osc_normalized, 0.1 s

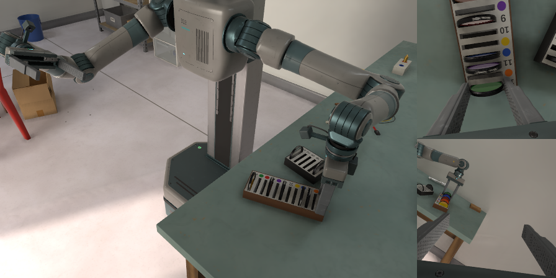R 656 11 282, -13 99 -7, 91 14 40, 128. L 329 692 42, 0 0 -100, -93 -37 0, 59. Camera 949 868 691, -57 -55 -62, -70 72 1

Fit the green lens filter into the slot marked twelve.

[0.000, 0.000, 0.000, 0.000, 0.000, 0.000, -1.00, 0.000, 0.000, 0.000, 0.000, 0.000, 0.000, -0.22]
